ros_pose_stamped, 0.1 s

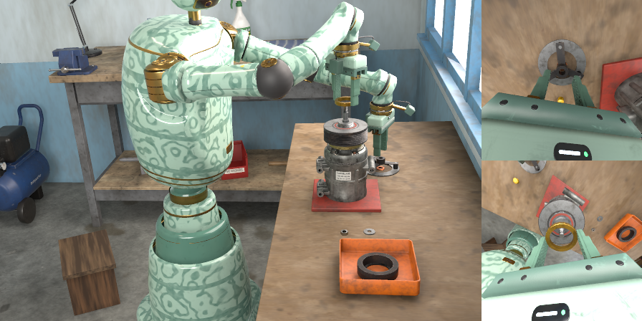R 522 -81 298, -1 -1 -100, 76 -65 0, 56. L 607 123 67, 0 -1 -100, -31 -95 1, 43. Base. Camera 680 -1615 797, -27 88 -40, 96 26 -7
right_pose: {position: {x: 0.5215, y: -0.0814, z: 0.2980}, orientation: {x: 0.907, y: 0.420, z: -0.005, w: 0.003}}
right_gripper: {position: 0.0565}
left_pose: {position: {x: 0.6073, y: 0.1227, z: 0.0668}, orientation: {x: 0.988, y: -0.156, z: 0.000, w: 0.003}}
left_gripper: {position: 0.0429}
base: {forward: 0.0000, left: 0.0000, turn_left: 0.000}

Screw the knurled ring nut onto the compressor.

right_pose: {position: {x: 0.5208, y: -0.0814, z: 0.2815}, orientation: {x: 0.907, y: 0.420, z: -0.005, w: 0.003}}
right_gripper: {position: 0.0458}
left_pose: {position: {x: 0.6073, y: 0.1227, z: 0.0669}, orientation: {x: 0.988, y: -0.156, z: 0.000, w: 0.003}}
